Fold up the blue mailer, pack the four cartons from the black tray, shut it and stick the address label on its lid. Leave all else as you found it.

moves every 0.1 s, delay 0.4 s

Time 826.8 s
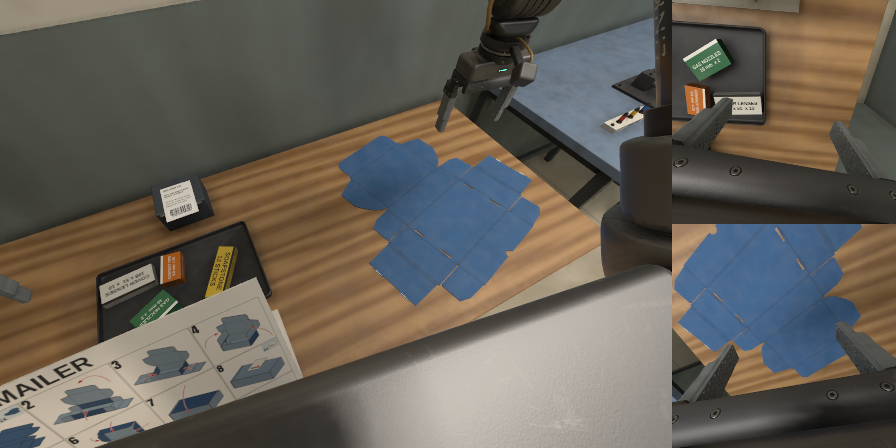C556 R565591373500600500404500470110e541485323 L364611285500600500405500470110e351515232 E483556

hold
L501490502
L502475506
L503459511
L504449514
L504449514
L504456512e520467504
L502471508
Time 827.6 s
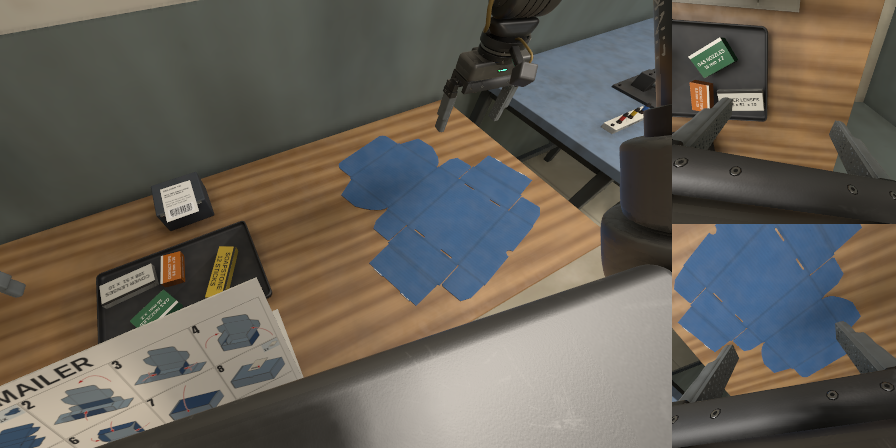C556 R565591373500600500404500470110e541485323 L365605287500600500404500470110e352513231 E483556

hold
L500497501
hold
hold
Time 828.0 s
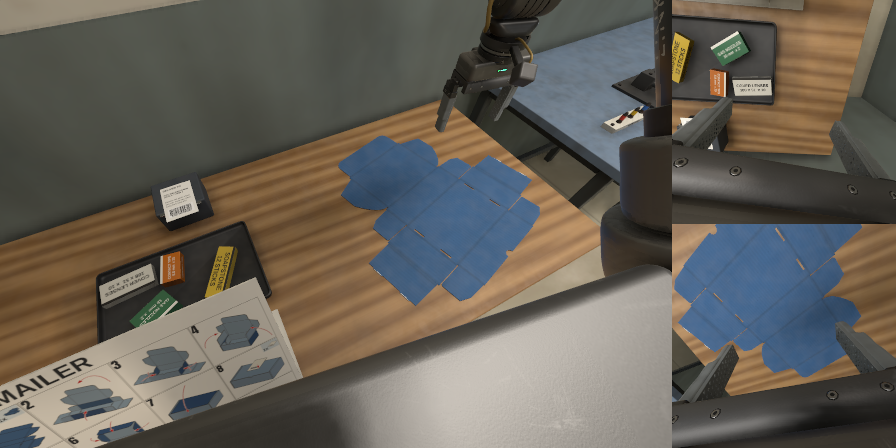C556 R565591373500600500404500470110e541485323 L366587292500600500404500470110e357501232 E483556

hold
B500500504
L500500499 B500500510
B500500517
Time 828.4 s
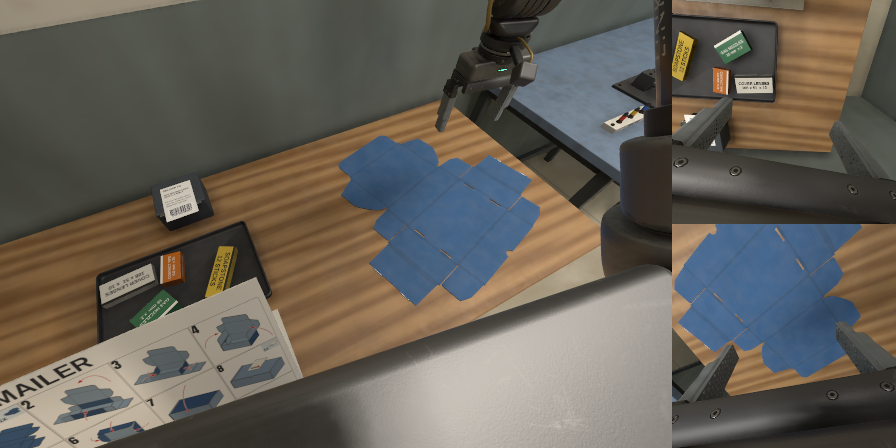C556 R565591373500600500404500470110e541485323 L366585292500600500404500470110e360498233 E483556

B500500524
B499500530
R499499500 L499500499 B499500536
B499500542
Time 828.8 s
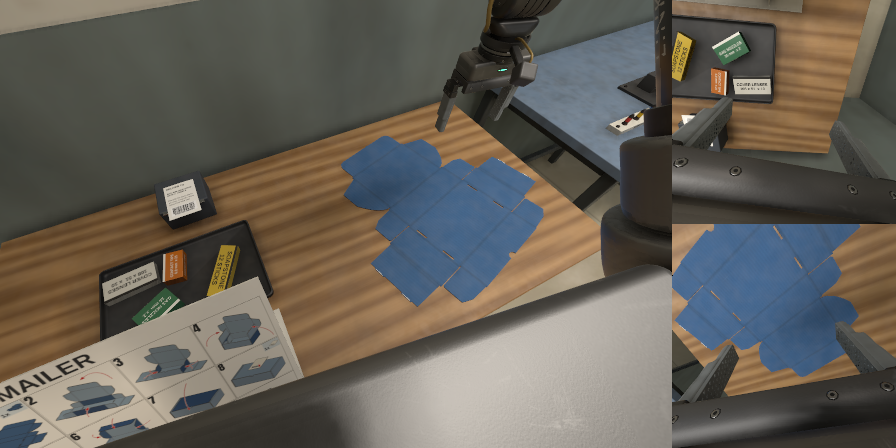C556 R565591373500600500404500470110e541485323 L366585292500600500404500470110e359498233 E483556

R499500500 B499500548
B499500553
B500500559
L500500499 B499500564
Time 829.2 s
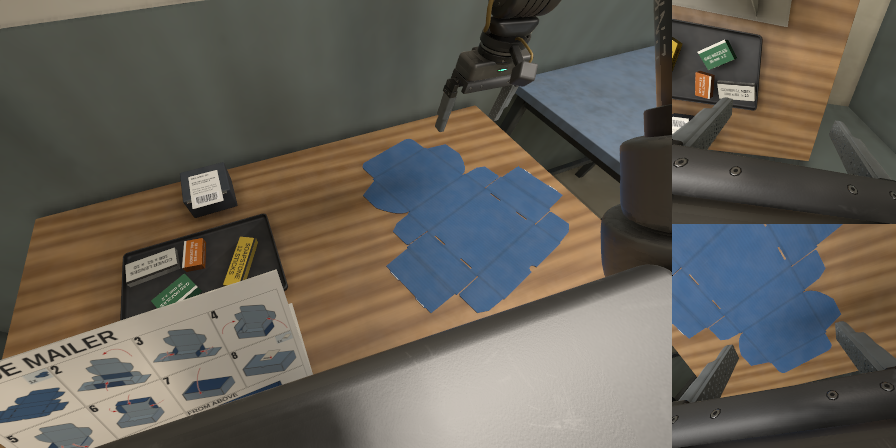C556 R565591373500600500404500470110e542485322 L366585292500600500404500470110e360498235 E483556

B499500567
R500499499 B499500571
B499500575
L499500499 B499500578
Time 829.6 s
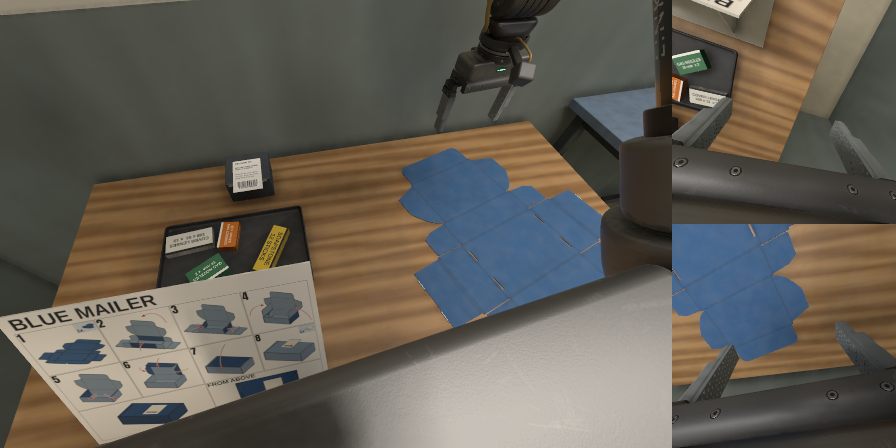C556 R565591373500600500404500470110e543485322 L366585292500600500404500470110e360498236 E483556

R499500500 B499500580
B498500582
B498500583
L501499499 B499500586
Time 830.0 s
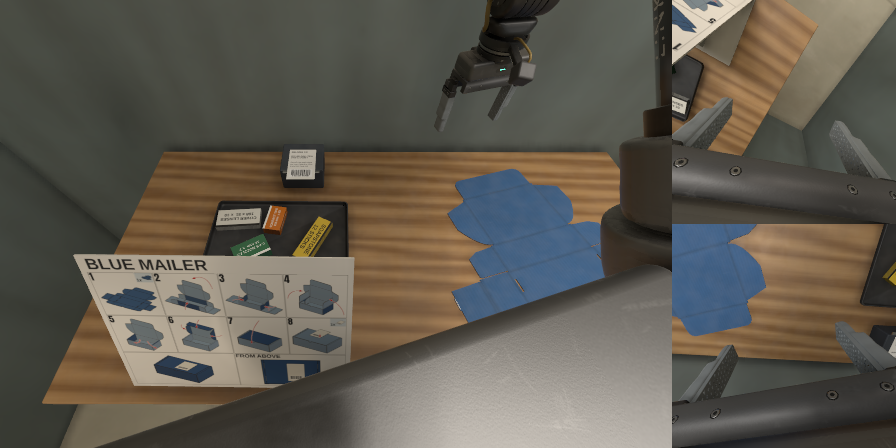C556 R565591373500600500404500470110e543485322 L366585292500600500404500470110e360498236 E483556

B499500587
B499500585
B499500585
B498500585
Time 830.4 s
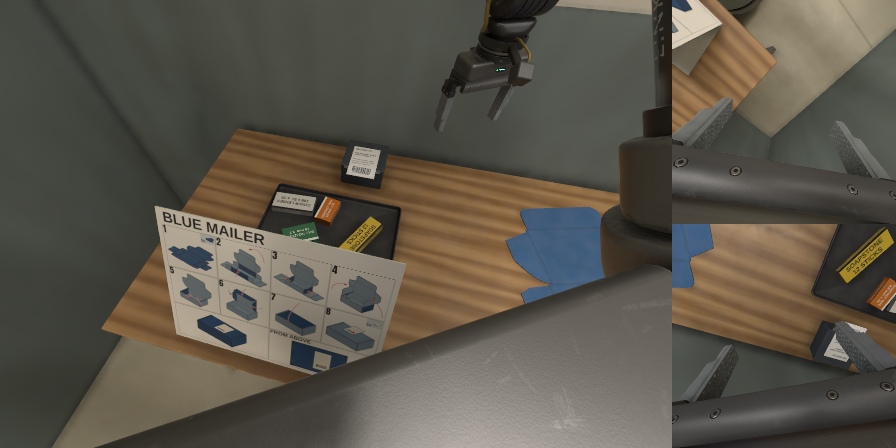C556 R565591373500600500404500470110e544485322 L366585292500600500404500470110e360498237 E483556

B498500583
B499500580
B499500577
B499500574
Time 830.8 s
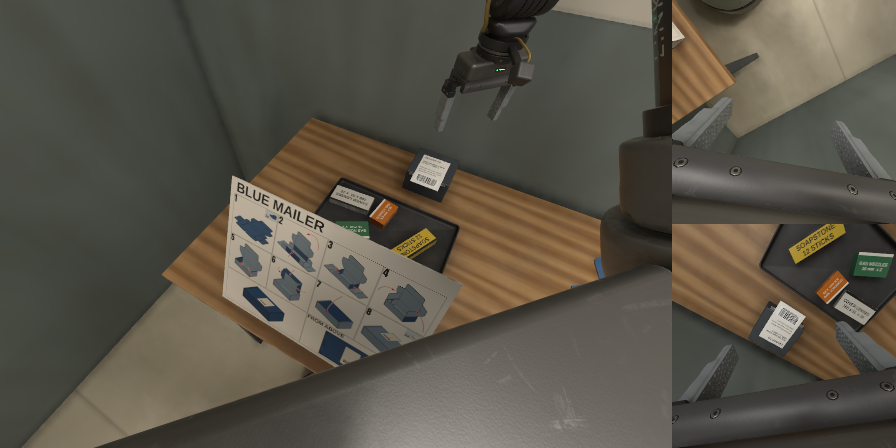C556 R565591373500600500404500470110e544485322 L366585292500600500404500470110e360498236 E483556

B499500571
B499500566
R501499499 B499500562
B499500558
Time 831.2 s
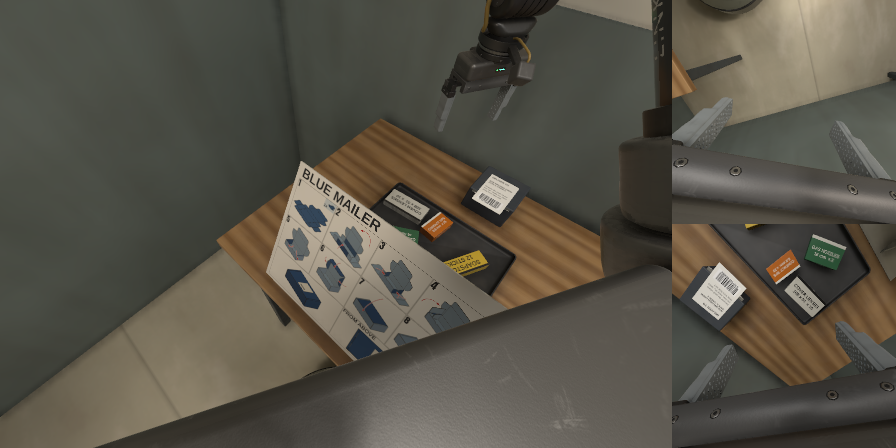C556 R565591373500600500404500470110e544485322 L366585292500600500404500470110e360498236 E483556

L501500501 B499500553
B499500546
B499500541
R502501500 L501499500 B499500535
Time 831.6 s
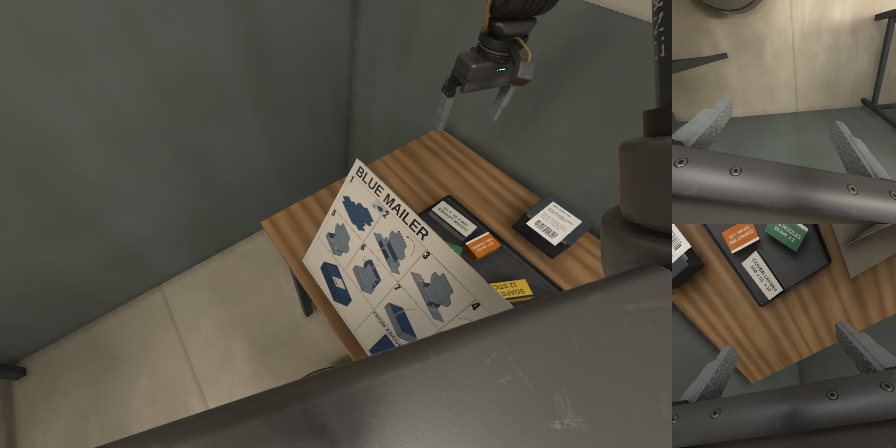C556 R565591373500600500404500470110e543485322 L366585292500600500404500470110e360498235 E483556

L501499500 B500500529
B500500522
L501500501 B500500515
R501500500 L501500502 B500500509
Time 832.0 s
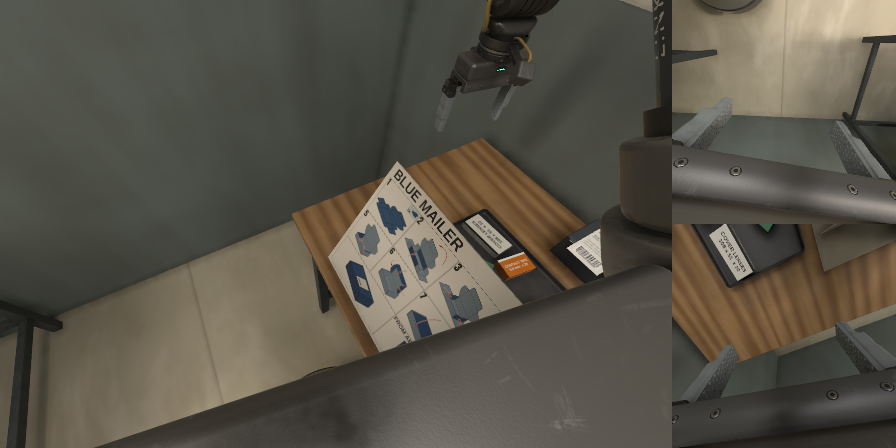C556 R565591373500600500404500470110e542485322 L366585292500600500404500470110e360498234 E483556

B499500503
B495500499
B489500496
R501499498 L501499498 B483500495
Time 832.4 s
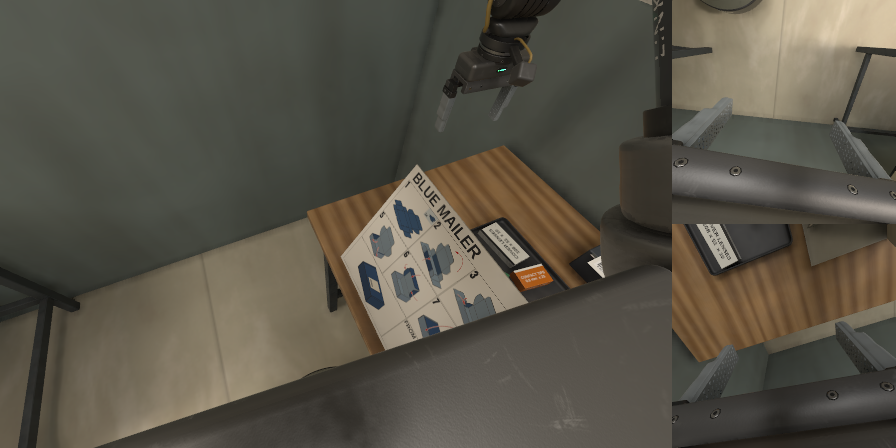C556 R565591373500600500404500470110e541485323 L366585292500600500404500470110e360498233 E483556

B477500493
B471500492
B465500490
B460501489
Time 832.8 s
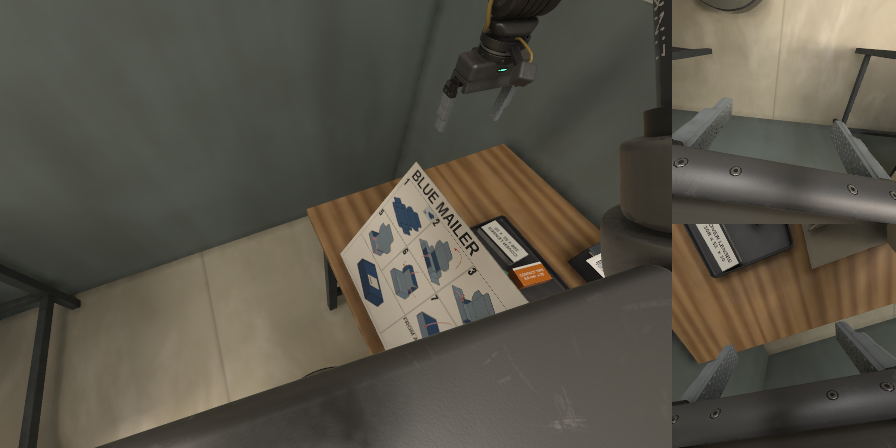C556 R565591372500600500404500470110e540485323 L366585292500600500404500470110e360498232 E483556

B455501487
B449501487
B445501487
B441501485
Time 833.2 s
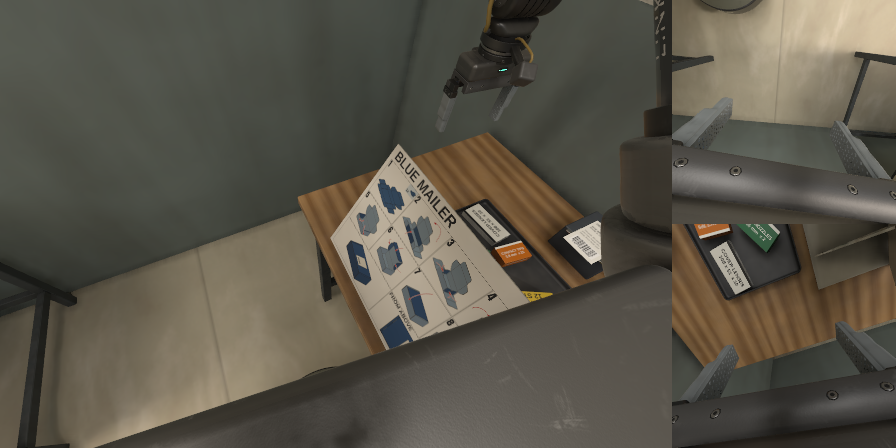C556 R565591372500600500404500470110e540485325 L366585292500600500404500470110e359498234 E483556

B437501483
B434501482
B430501481
B430501481
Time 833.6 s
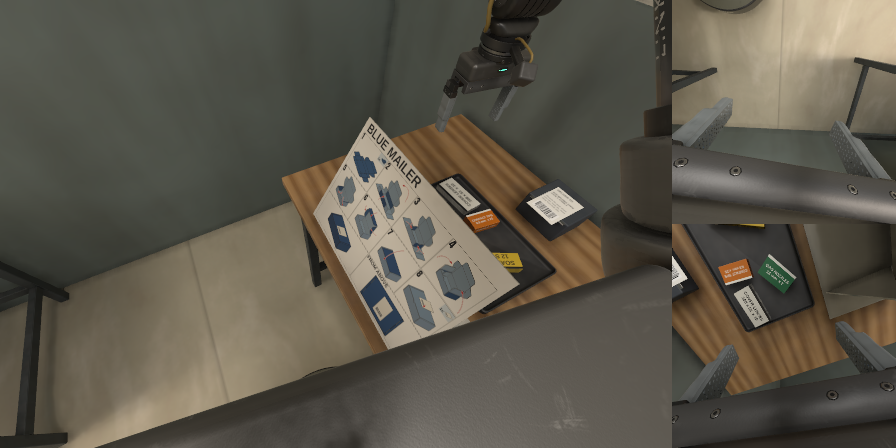C556 R565591372500600500404500470110e539485326 L366585292500600500404500470110e359498235 E483556

B427501480
L500500500 B426502479
R501499499 B426502479
B425501481
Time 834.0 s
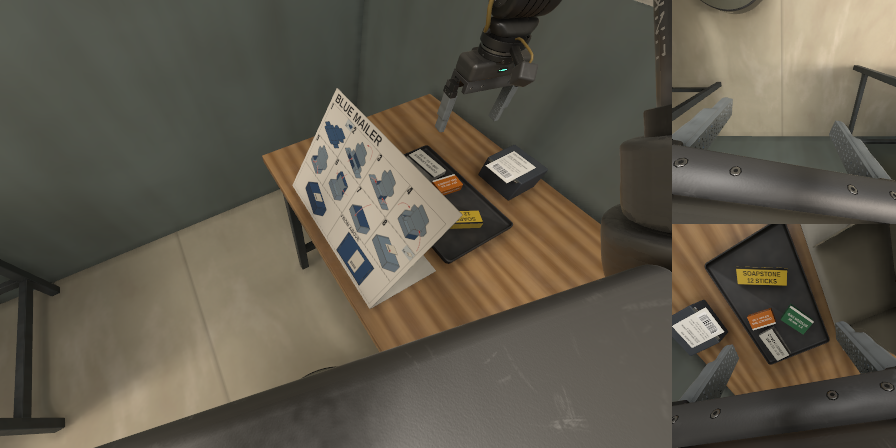C556 R565591372500600500404500470110e539485327 L366585292500600500404500470110e358498235 E483556

R500500500 L500500499 B427501482
B428501480
B429502480
L500500501 B431501481
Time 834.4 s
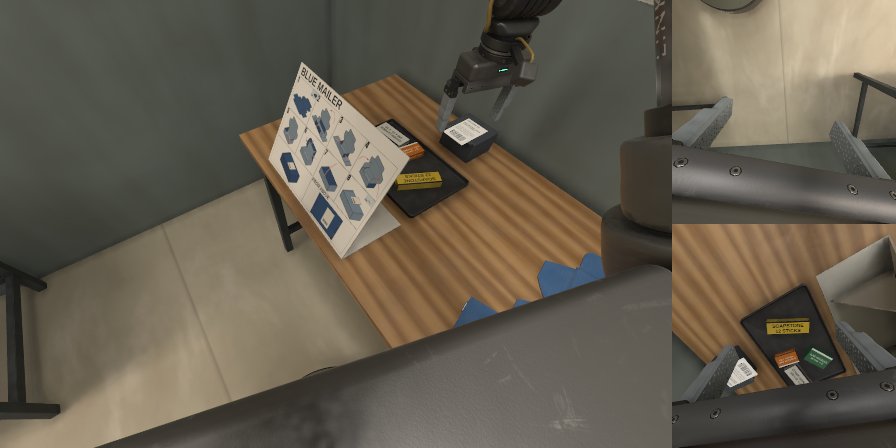C556 R566591372500600500404500470110e539485327 L366585292500600500404500470110e358498236 E483556

B434501482
B438501483
L499500500 B442501483
B444501485
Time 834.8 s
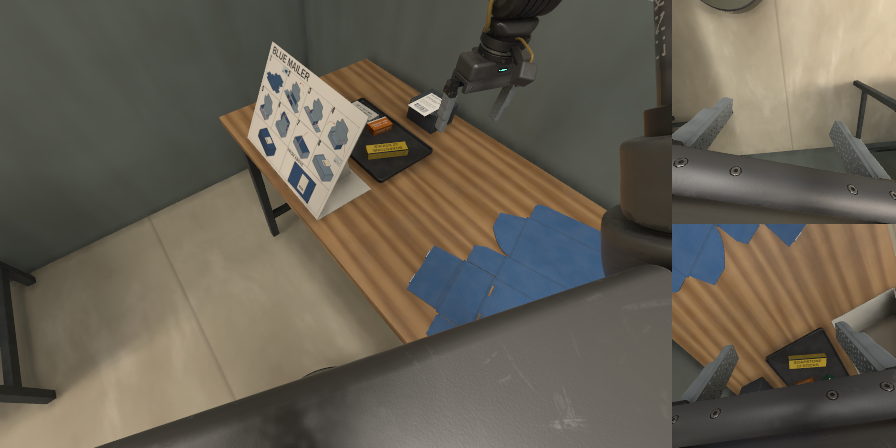C556 R566591373500600500404500470110e539485327 L366585292500600500404500470110e359498235 E483556

B449501487
B454501488
B459501490
B465501491
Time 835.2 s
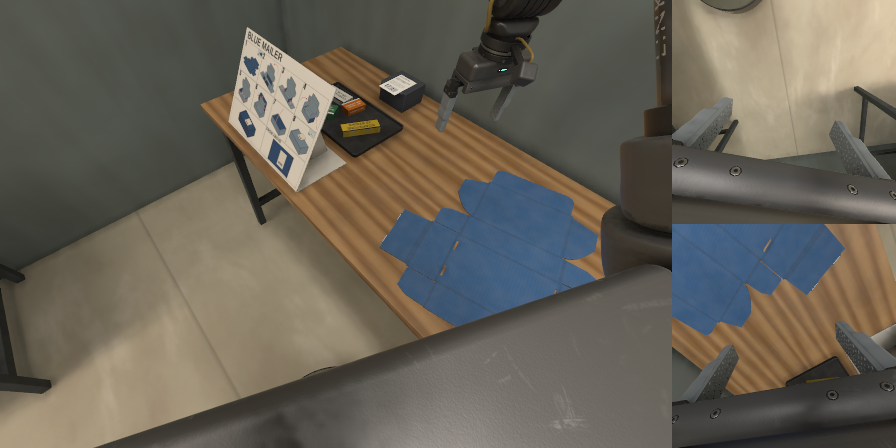C556 R565591373500600500404500470110e539485326 L366585292500600500404500470110e359498235 E483556

B471501493
B477500495
B483500497
B489500497
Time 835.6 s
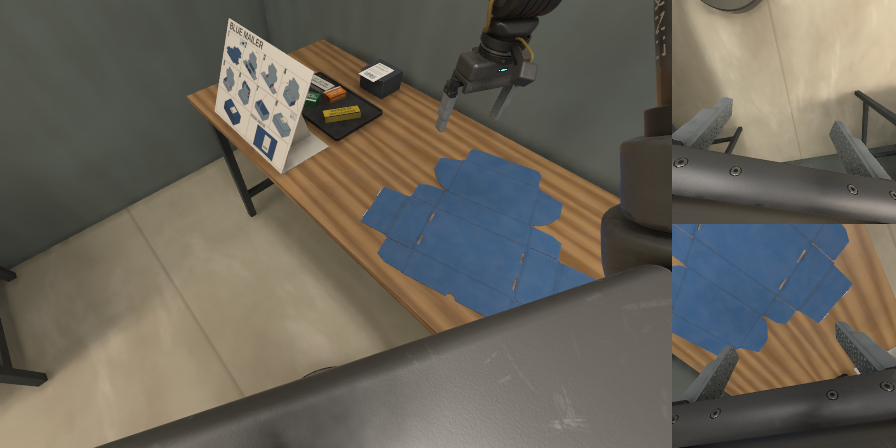C556 R565590373500600500404500470110e540485326 L366584292500600500404500470110e359498235 E483556

hold
B501500493
B504500484
B508500473
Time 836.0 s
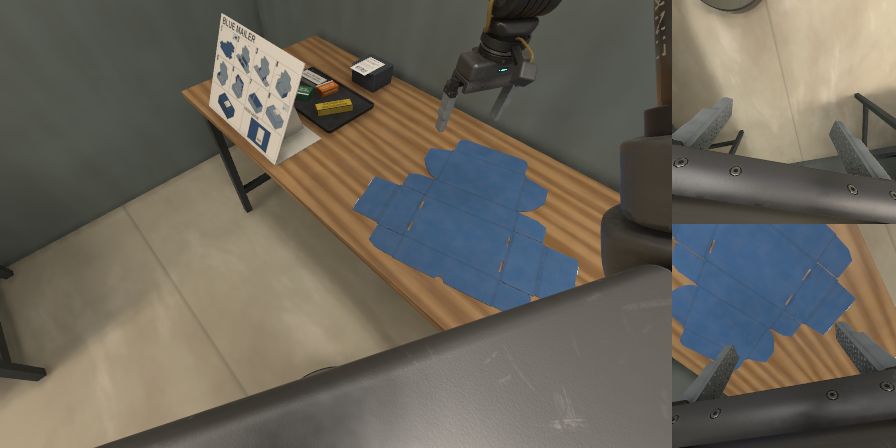C556 R565591373500600500404500470110e540485324 L366585292500600500404500470110e359498233 E483556

B512500464
R502501500 L502500502 B515500454
B517499445
L501500502 B520499437
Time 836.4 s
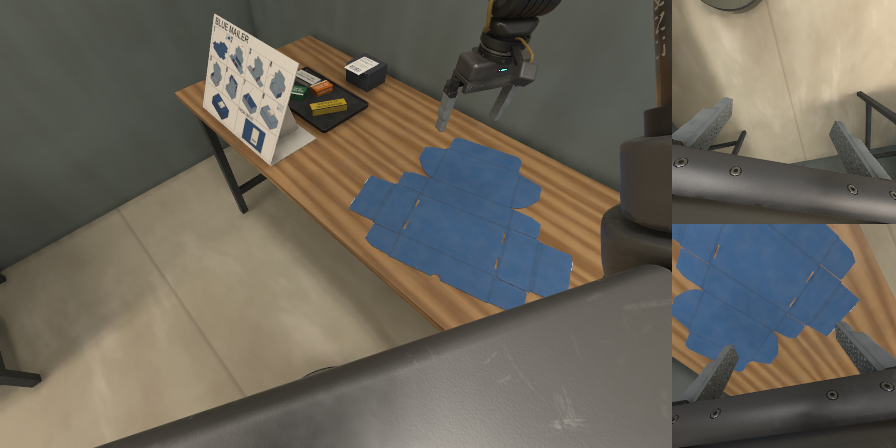C556 R566590373500600500404500470110e540485323 L366585292500600500404500470110e360498231 E483556

R502500500 B522499431
L501499501 B524499426
R502500500 B525498421
B526498417
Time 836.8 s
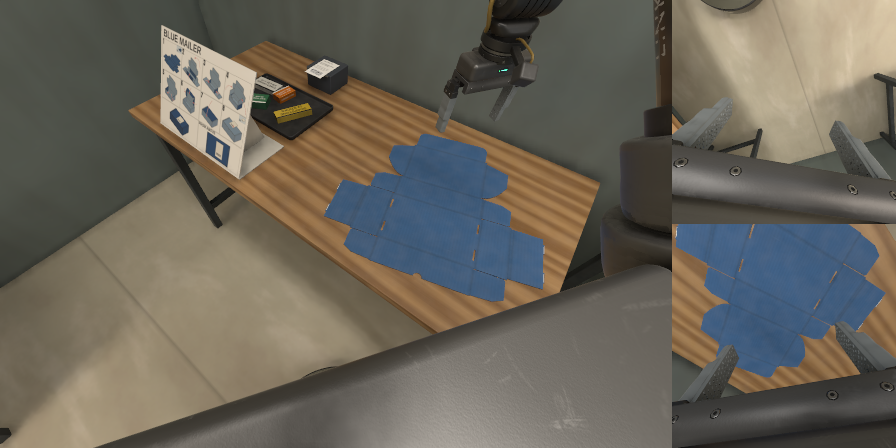C556 R566591372500600500404500470110e539485323 L366585293500600500404500470110e360498229 E483556

B526498418
B526498418
B526498419
B525498423
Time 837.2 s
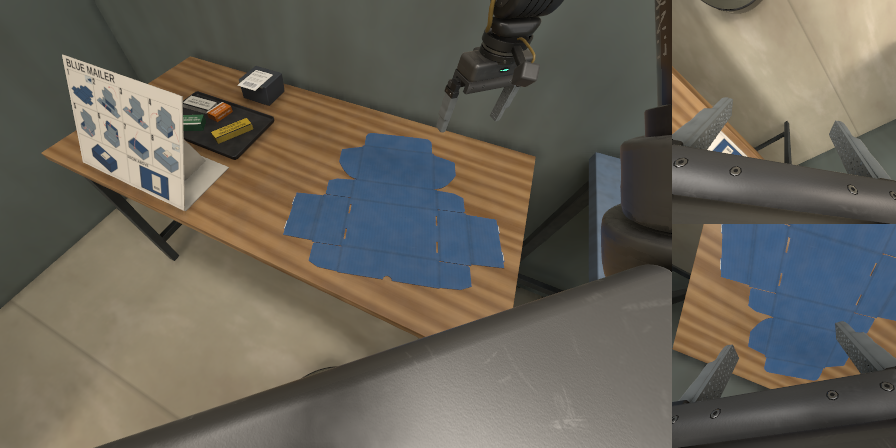C556 R566590372500600500404500471110e539484323 L366585293500600500404500470110e360498227 E483556

B523498429
B521498434
B519499443
B516499453
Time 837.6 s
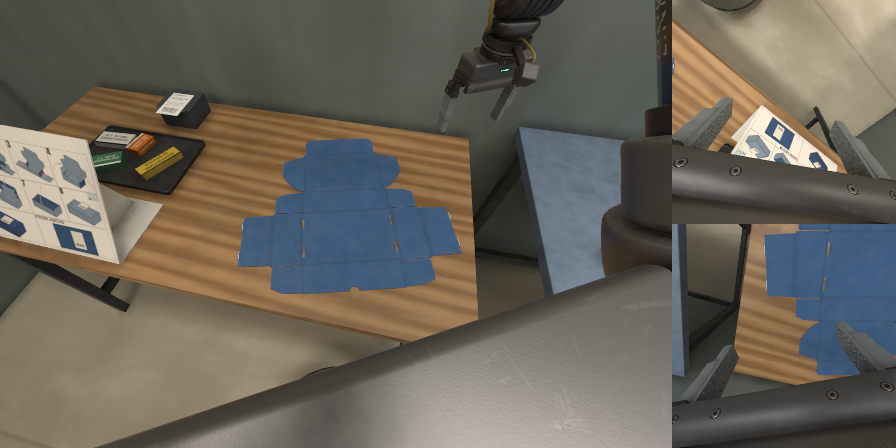C556 R566591372500600500404500470110e539485323 L366585293500600500404500470110e360498228 E483556

R499499499 B513499461
L499500497 B510499470
R499499499 B506499482
R499499499 B502499493
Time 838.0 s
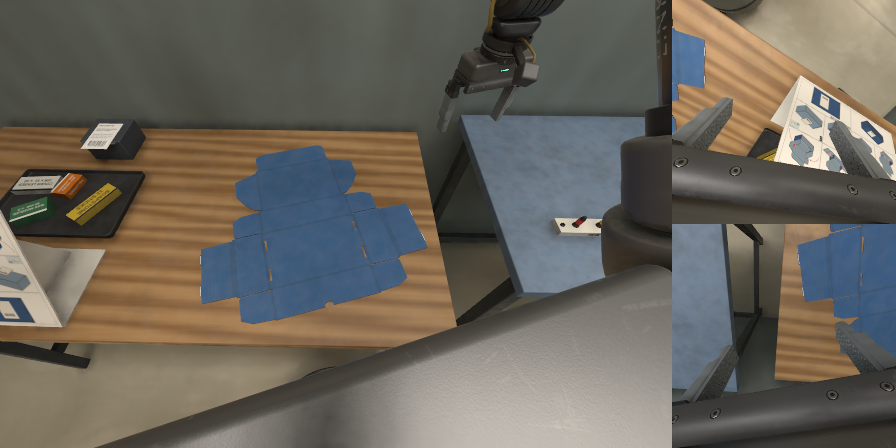C556 R566591372500600500404500470110e539484322 L366585293500600500404500470110e360498230 E483556

R498499499 L499500497
hold
hold
hold
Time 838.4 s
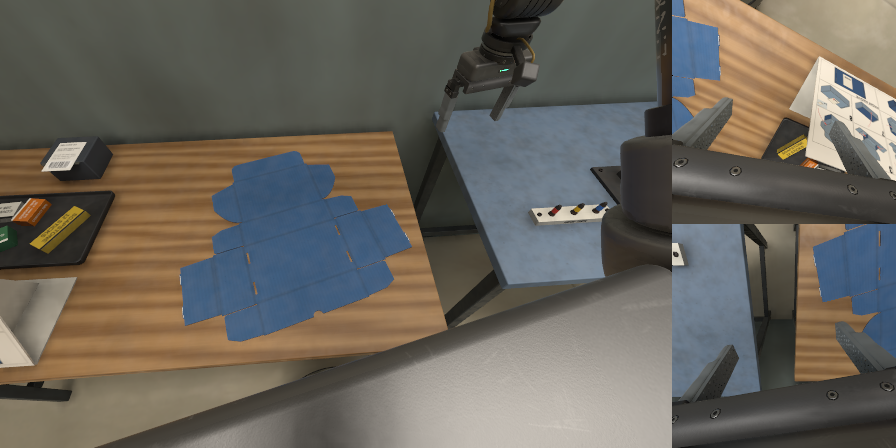C556 R566591372500600500404500470110e541484322 L366585292500600500404500470110e360498232 E483556

hold
hold
hold
hold
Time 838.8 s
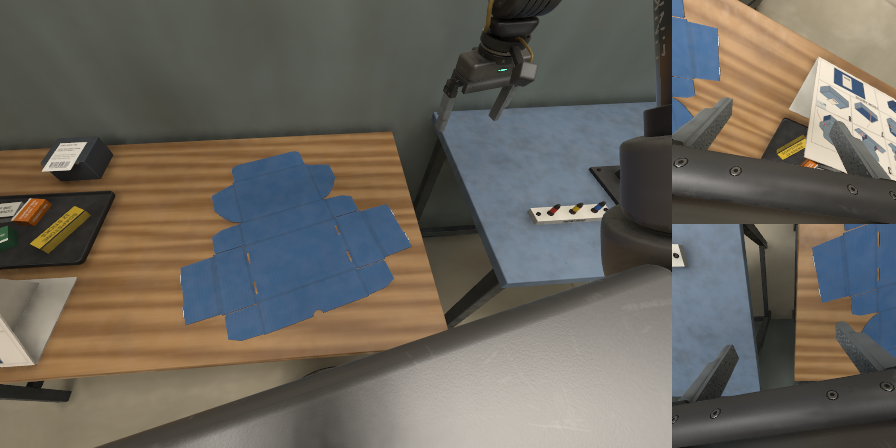C556 R565591373500600500404500470110e541485323 L366585292500600500404500470110e360498233 E483556

hold
R500500500
B500500500 E501500
E515497
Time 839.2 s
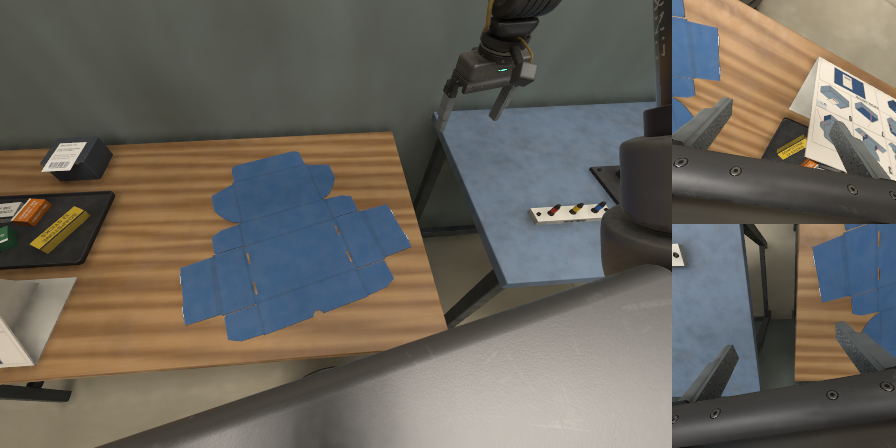C556 R565591373500600500404500470110e541485323 L366585292500600500404500470110e360498233 E483556

E538493
R500500500 E557490
E559489
E541493
hold
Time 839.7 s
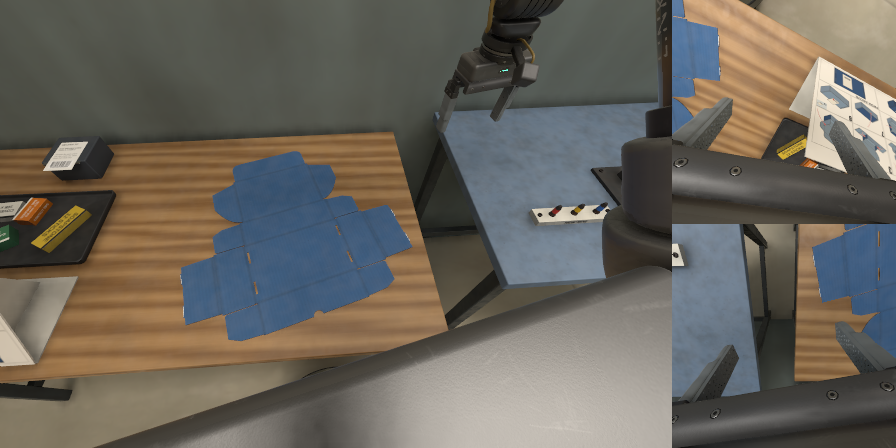C556 R567591372500600500404500472110e542485322 L367585294500600500404500472110e360498234 E484556

hold
hold
hold
hold
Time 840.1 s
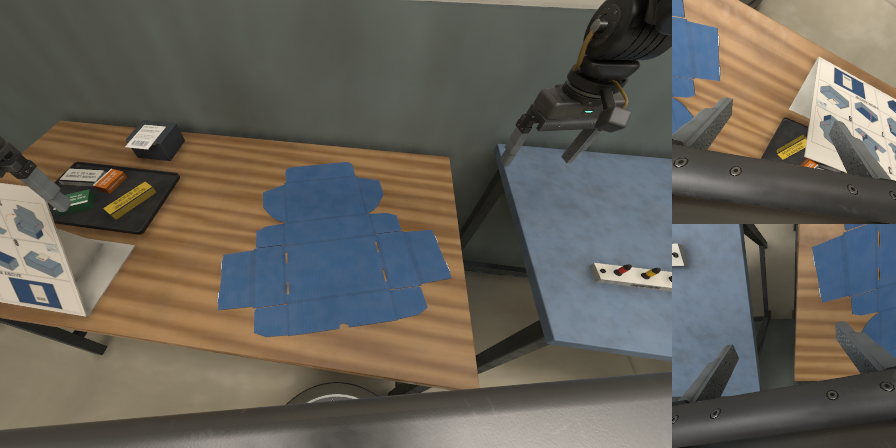C554 R596591353500600500400500494110e561485311 L384586322500600500400500494110e363499265 E497554

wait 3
R501499499500499500500
R502499499499498500500
R504499498499496499500
R505500498499495499500
R505499497498494499500
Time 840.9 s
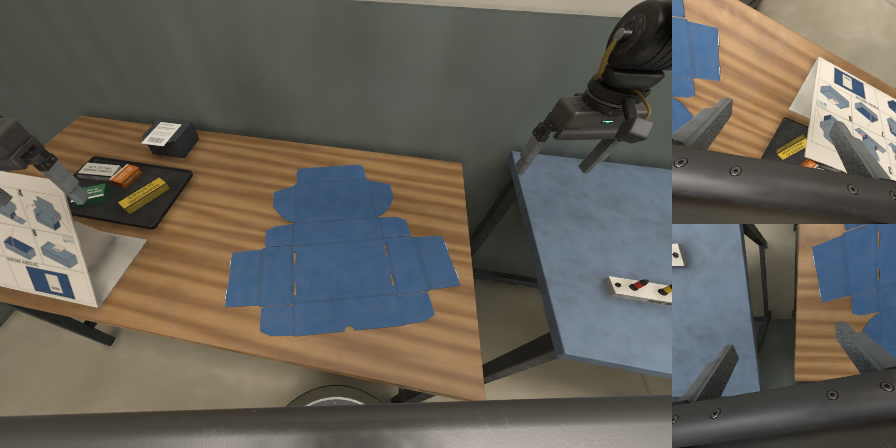C553 R600592350500600500400500496110e563485309 L386586325500600500400500496110e364499269 E498553

R506498496498493499500
R508498495497492498500
R509498495497490498500
R509497495497489498500
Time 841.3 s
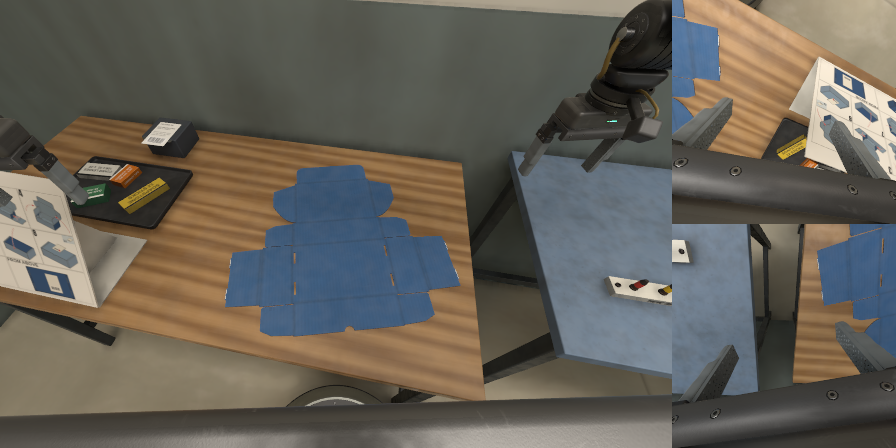C553 R601591350501600499400501491110e563486309 L386586325500600500400500496110e364499269 E498553

R510496494496488498500
R511496493495487498500
R512496492495486498500
R513495491495484499500
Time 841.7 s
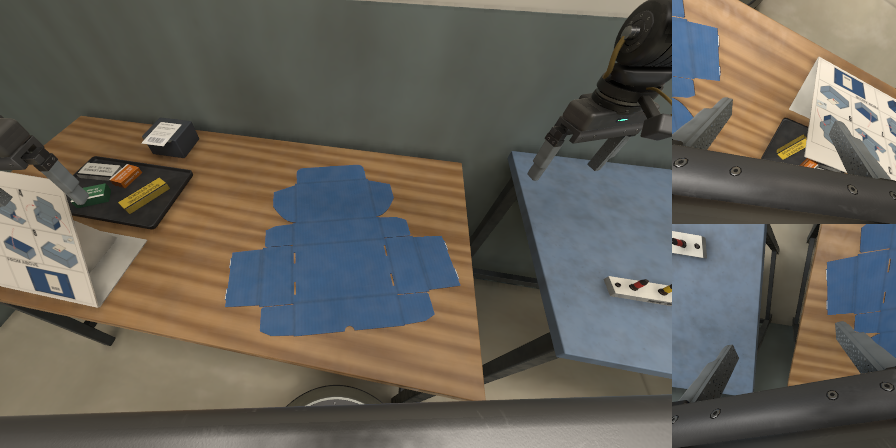C553 R604590348504600495402502479110e562487310 L386586325500600500400500496110e364499269 E498553

R514494491494483499500
R515493491493482499500e499502502
R515492490492482499500e498502502
R515491489492481499500e497503502
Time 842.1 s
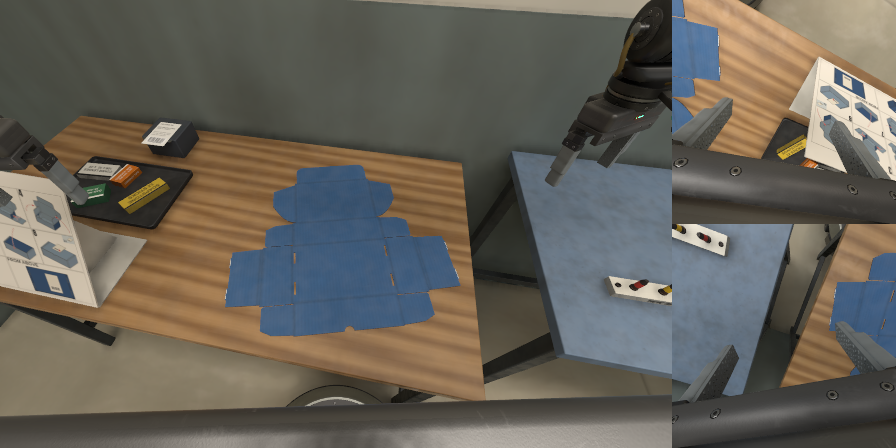C553 R608589345507599490408503461110e561488311 L386586325500600500400500496110e364499269 E498553

R515490489491480499500e495505503
R515489489490479500500e496505504
R516488488489478501500e496505504
R516487487489477502500e496505504
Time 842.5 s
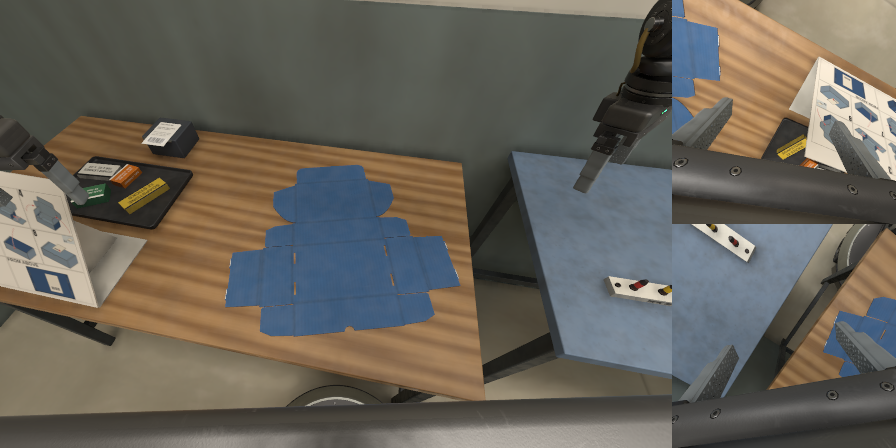C553 R614586341512598483420499440110e560489312 L386586325500600500400500496110e364499269 E498553

R516485487488476502500e495506504
R515484486487476503500e494506504
R515482486486476503500e495506504
R515481486485476504500
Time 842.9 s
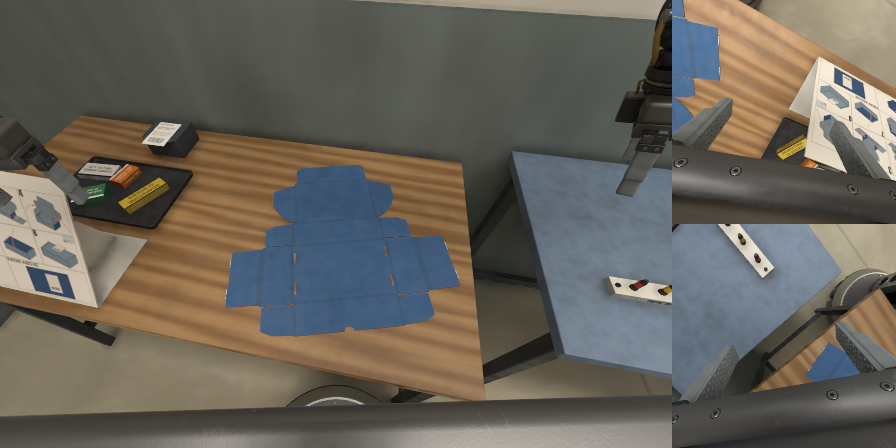C553 R620581337518595474441489420110e559490313 L386586325500600500400500496110e364499269 E498553

R515479486484475505500
R514478486483475507500
R514475486482475508500e495506504
R514473486481476508500e495507504
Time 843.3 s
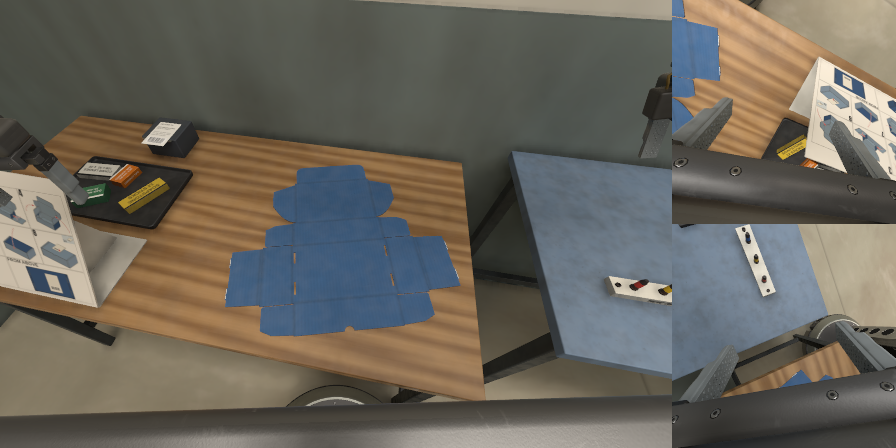C553 R626575332524590465471472408110e557493314 L386586325500600500400500496110e364499269 E498553

R515469486480475508500e493509505
R516464488478475507500
R518456492476476506500
R520446498475477501500
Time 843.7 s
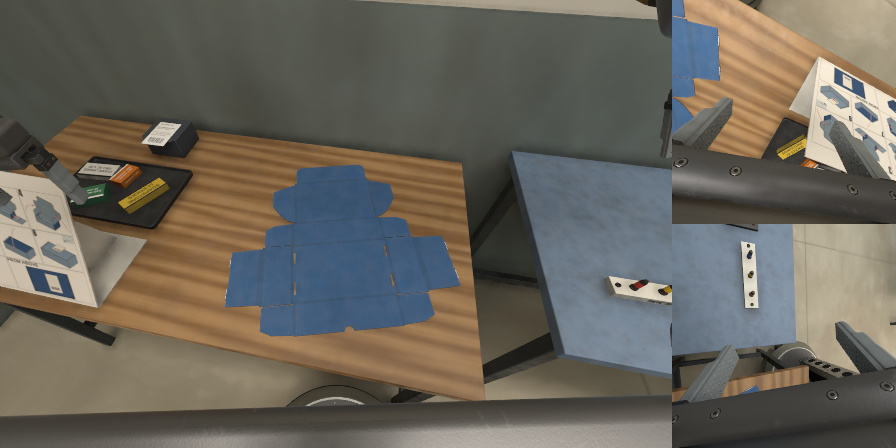C553 R632566326530583453506450414110e555496316 L386586325500600500400500496110e364499269 E498553

R520438506475480495500
R516436516477484487500
R508435526479487482500e492538517
R499437534480488478500e492542517
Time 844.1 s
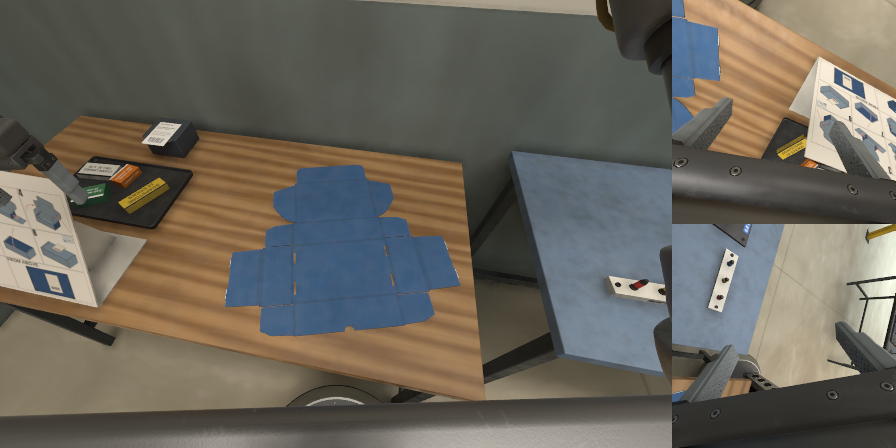C553 R639550322541570442536429440110e552500319 L386585325500600500400500496110e364499269 E498553

R488439540479488476500e491544515
R476444546478488475500e490545513
R462449553475488475500e490546511
R450458557473489475500e490547508
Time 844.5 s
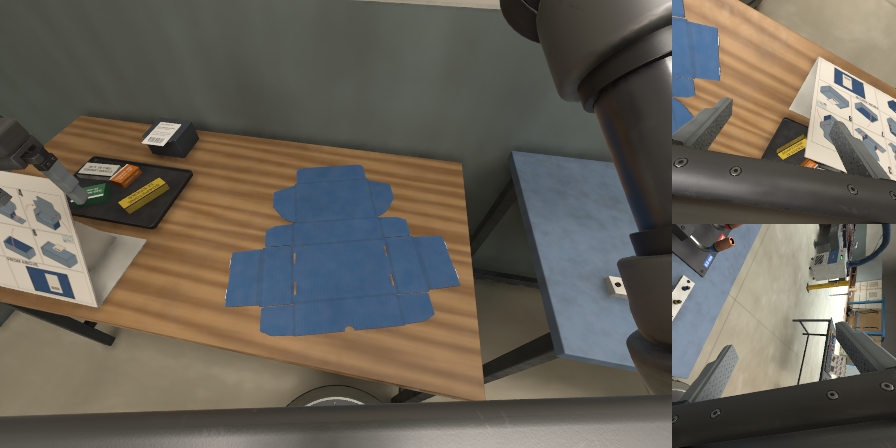C553 R644525329564542435532409472110e549512325 L386585325500600500400500496110e364499269 E498553

R440468559472490475500e491547507
R434479558473492474500
R436489551477494473500
R446495539483496471500e505547502
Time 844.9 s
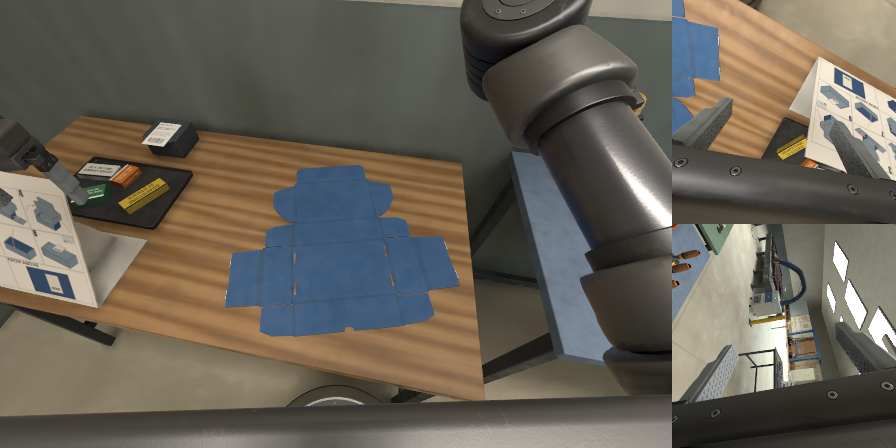C553 R633504347581498441502400505110e545528330 L386586325500600500400500496110e364499269 E498553

R465495521493497468500e519547504
R488490500504496465500e536544506
R505482480515493461500
R511474464520488456500
